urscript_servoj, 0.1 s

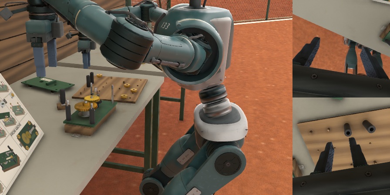R joints 100 64 -106 88 -85 84 26, 483 -398 124, -1 0 -100, -4 -100 0, 31. L joints 119 62 -93 100 -72 110 -139, 416 322 317, 0 0 -100, 0 -100 0, 80. Torso joints 345. Base. Camera 118 1154 559, 5 -93 -35, -100 -6 2
servoj([1.7533, 1.1102, -1.8488, 1.5362, -1.4827, 1.4661, 0.4457]) # right
rq_move(183) # right
servoj([2.0750, 1.0804, -1.6200, 1.7515, -1.2515, 1.9140, -2.4182]) # left
rq_move(70) # left
set_torso([0.345])
set_base([0.000, 0.000, 0.0000])

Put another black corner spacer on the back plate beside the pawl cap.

servoj([1.7044, 1.1202, -1.8607, 1.5016, -1.5015, 1.4102, 0.5031]) # right
